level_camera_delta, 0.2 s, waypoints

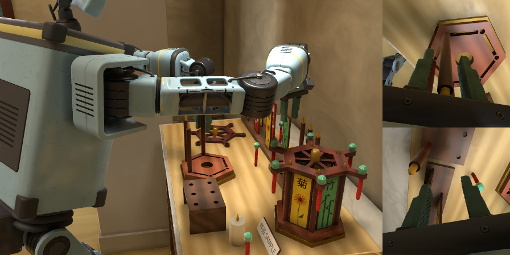R 312 468 1137, -1 100 -1, -83 -1 -55, 40. L 26 525 1203, -1 100 0, 75 0 -66, 34. Base. Camera 683, -1 40 92, 100 3 0

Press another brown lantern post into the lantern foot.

R500501500 L499501500500500501499 B500500500
